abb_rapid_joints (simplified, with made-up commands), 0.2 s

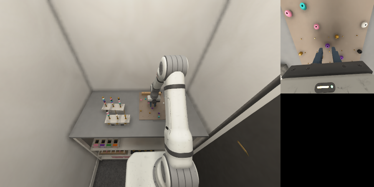R joints -1 41 108 0 31 1, 577 11 910, 0 0 -100, 0 -100 0, 28. Torso joints 581. Base. Camera 6 148 1617, 72 -2 -69, -3 -100 0
MoveAbsJ [-1.2,40.9,107.5,0.1,31.3,1.0], v10, fine, tool0;
g_MoveTo 28.1;
Set_torso [580.9];
Set_base [0.0,0.0,0.0];

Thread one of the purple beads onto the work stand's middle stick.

MoveAbsJ [-1.1,42.0,107.2,0.0,30.6,0.9], v40, fine, tool0;
Set_base [-0.1,0.0,0.0];
